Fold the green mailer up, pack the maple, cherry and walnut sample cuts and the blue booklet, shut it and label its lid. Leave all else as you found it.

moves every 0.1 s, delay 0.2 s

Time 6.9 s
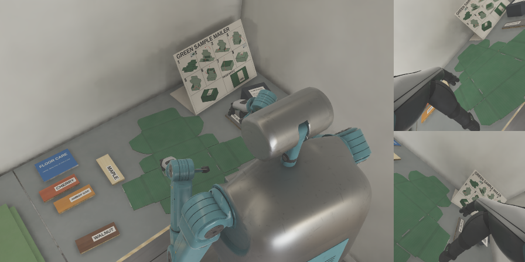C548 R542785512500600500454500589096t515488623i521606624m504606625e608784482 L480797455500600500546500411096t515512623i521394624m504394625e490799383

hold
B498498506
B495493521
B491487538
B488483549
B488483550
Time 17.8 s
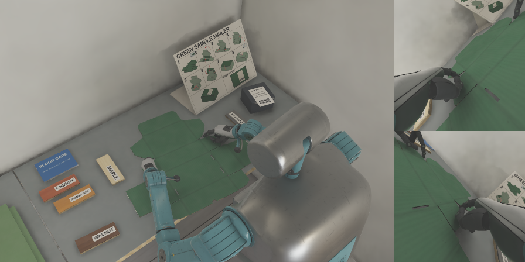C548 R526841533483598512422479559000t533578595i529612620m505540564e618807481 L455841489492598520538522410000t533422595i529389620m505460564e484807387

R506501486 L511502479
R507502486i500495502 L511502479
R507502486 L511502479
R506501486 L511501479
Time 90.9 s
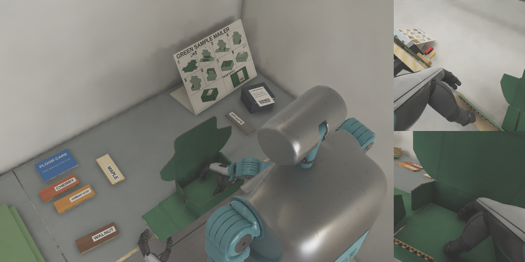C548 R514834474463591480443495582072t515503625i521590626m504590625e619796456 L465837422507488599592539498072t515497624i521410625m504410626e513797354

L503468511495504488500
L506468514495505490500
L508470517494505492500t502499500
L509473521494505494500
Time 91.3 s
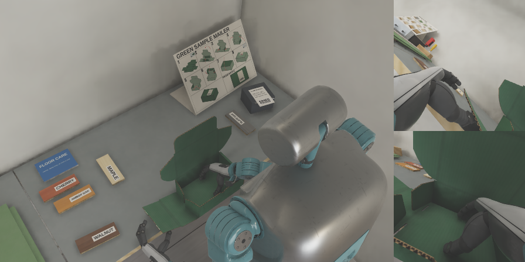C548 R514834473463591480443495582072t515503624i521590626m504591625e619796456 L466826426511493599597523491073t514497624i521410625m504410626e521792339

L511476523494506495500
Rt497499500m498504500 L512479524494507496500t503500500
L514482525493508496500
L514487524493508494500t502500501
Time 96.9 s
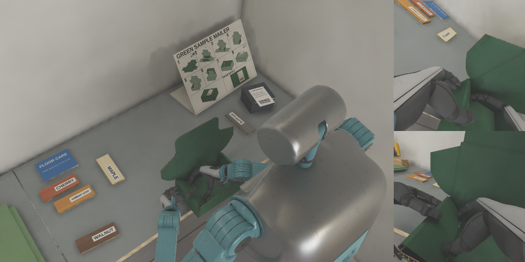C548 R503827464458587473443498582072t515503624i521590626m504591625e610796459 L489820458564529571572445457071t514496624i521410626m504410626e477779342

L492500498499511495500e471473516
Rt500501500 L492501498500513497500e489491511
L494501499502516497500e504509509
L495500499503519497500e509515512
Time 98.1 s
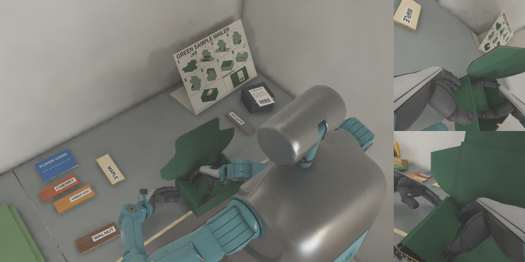C548 R503827464458587473443498582072t515503624i521590626m504591625e610796459 L483821454596517524529445422072t515497624i521410625m504410626e465774359

L505508496515499511500
Ri501500500 L505508496514497511500
L506508497514494511500
L506507498513491510500
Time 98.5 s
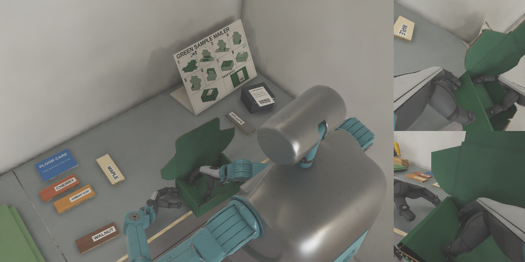C548 R503827464458587473443498582072t515503624i520590626m504591625e610796459 L485824453592527528536469412072t515497624i521410625m504410626e470778354

L507508499511489509500
L507508500511488508500
L507508499511487508500
R496505497 L506506499508490506500
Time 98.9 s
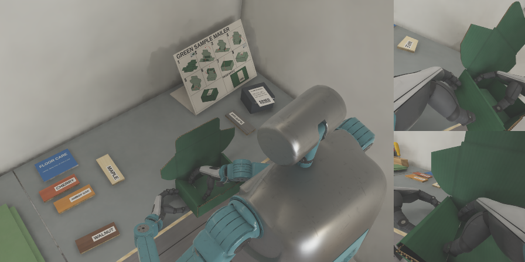C548 R503827464458587473443498582072t515504624i521590625m504591625e610796459 L487828452583534545550491414072t515497624i521410625m504410626e480783347

R491512493
R488515490
R487513490
R489508491
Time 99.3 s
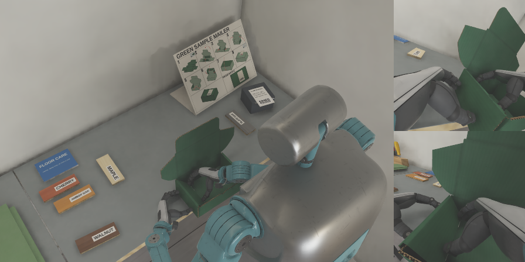C548 R501830462458587473443498582072t515504624i521591625m504591625e608796456 L488830452573534559561506421072t515497624i521410625m504410626e491788344

R491504492t500499500i501499500
R491504491
R490503489i502498500
R490503489t504500500 L506502503
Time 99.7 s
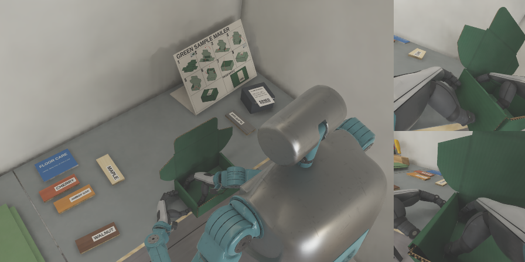C548 R498832461458587474444497583072t513504624i520592625m504591625e605796454 L487830452573535559561505421072t514497624i520410625m504410626e491788344

R490502489t506500501i503497501 L509504505
R491501490t507500501e492499500 L510505506t502499500
R492501491t508499501i504495501 Li501500501
R494500494
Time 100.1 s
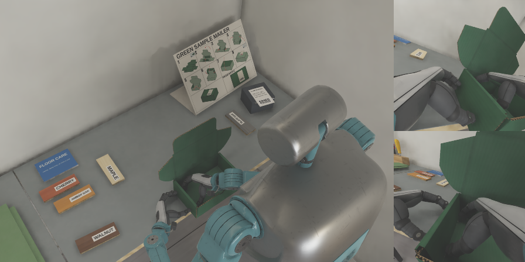C548 R495832459458587475444497583073t511504624i518593625m504591625e603796453 L487830452572534560562506422073t515497624i521410625m504410626e491788344

Rt506499500i504496501
R496500495t507499500i505496501 L506502503t500499500
R496502495 L506503503
R496503495i505496500 L506504503t500499501i501501500
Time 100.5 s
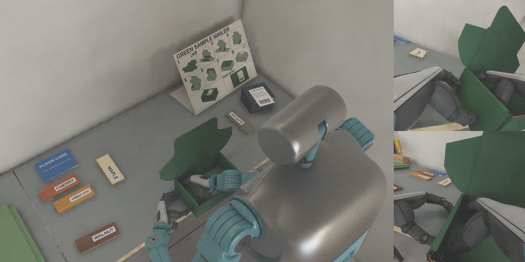C548 R494832458458587474444498583072t513504625i519591625m504591625e602796453 L487831452572534560562506422073t515497624i521409626m504410626e492789344

R496505495t507500500i505496500 L507505503t500498501
hold
Ri505496501 L507504503
hold
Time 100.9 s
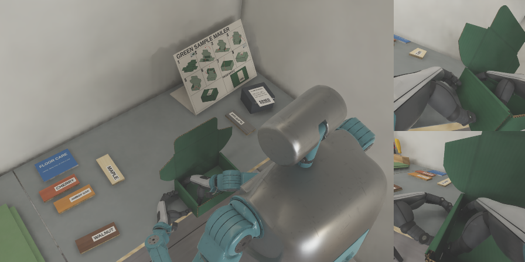C548 R494833458458587475444497583073t515502624i520590625m504591625e602796453 L487831452573534560562506422073t516497625i522409626m504410626e492789345

Rt506501500 Lt499499500i499502500
hold
R499500497 L505502503i499503500
R505497501499498499500t506502501 L504500501i499503500
R508488504502498496500 L503500501t499498499
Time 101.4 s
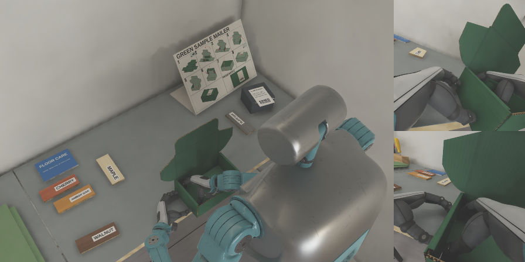C548 R495833458458587475445497583073t515502624i522590625m504591625e602796453 L487832452573534560562506421073t516497625i522409625m504410626e492789345

R508476505506497492500t502501500 Lt500499499
R504469503508497489500t497500500 Lt500501500
R501466499509497487500t495499500i497502500e474493509
R496468495510496485500t495499500i496503500e466489511 Li500499500
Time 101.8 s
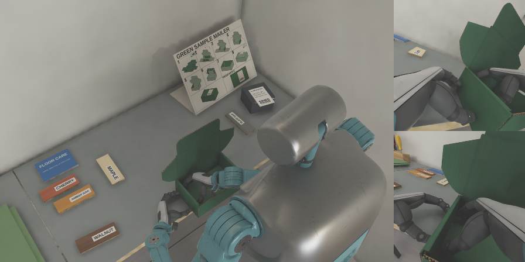C548 R498829459463590477442498582069t521504625i525587626m504590625e602796455 L488832453573534559561505421070t515495624i521411625m504410626e492789345

R492472492510496485500e459484513
R488477488510496485500e455479512
R485481486510496486500e454476508
R487491488508497489500e464479506
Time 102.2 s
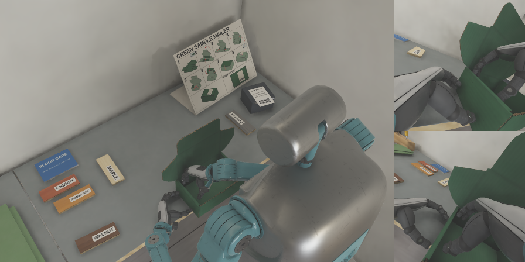C548 R497816458483598488438499578071t515503625i522589626m504590625e589791459 L488832453573534559561505421072t515497625i521411625m504410626e492789345

R492504493505498493500e480485507
R497511497e492492507 Le497498499
R499512499500500499500e498496506
R500512500e500498506
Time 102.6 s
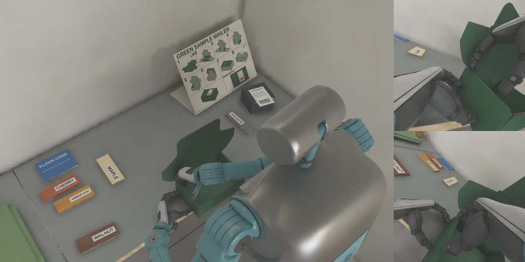C548 R493813454500600500434500576072t515503625i521590626m504590625e575782463 L488832453573534559561505421072t515497625i521410625m504410626e491789345

R501514500e501499505
R501515500e502500505 L500500500
Re502500505
R503509500e501498508 L497497498
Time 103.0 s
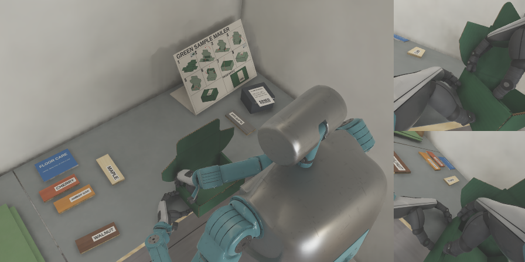C548 R492815454499600500435500576072t514503624i521590626m504589624e574781465 L488832452573534559561505421072t515497625i521410625m504410626e491788345

R503500500t501502500m501503502e498493512 L494493496
R502491500e495489514 L491491494
R501483500e493486515 L491490494
R511485508t500499500m500499500e501486525 L494493495
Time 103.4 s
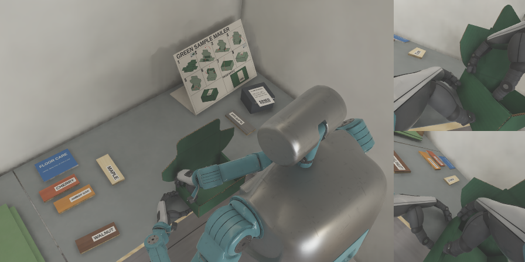C548 R492815454501600500435501576072t515503625i521590626m504590625e572779469 L487830452573534559561505421072t515497625i521410625m504410626e490788344

R525493520500501500500t500499500e515488536 L498497498
R535499529e528495537
R538500530499501500500e535500531
R538500529499501500500e538502526
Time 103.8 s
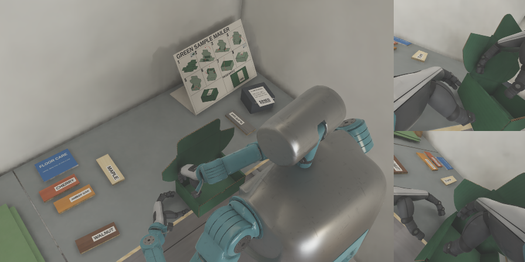C548 R497810457500600500435500576072t515504624i521590626m504591626e574774479 L484827450573534559561505421072t515497625i521410625m504410626e488786341

R537500529500502499500e539500523
R537500530e539498521 L500500500
R537500530500502499500e541496520
R537501529e543494519
